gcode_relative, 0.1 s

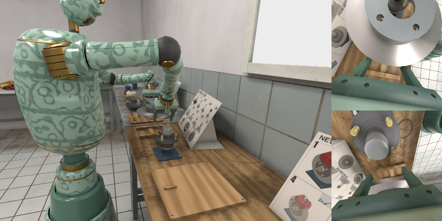R 443 19 157, 0 46 -89, -100 -2 0, 80. L 439 259 155, 0 -45 -89, -100 -2 1, 81. Base. Camera 190 -911 479, 27 92 -27, 96 -27 2

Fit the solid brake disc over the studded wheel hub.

T1 G91 G1 X1.1 Y-19.6 Z0.0 A0.0 B0.0 C0.0 S79.2
T2 G91 G1 X1.4 Y-20.1 Z0.3 A0.0 B0.0 C0.0 S80.0
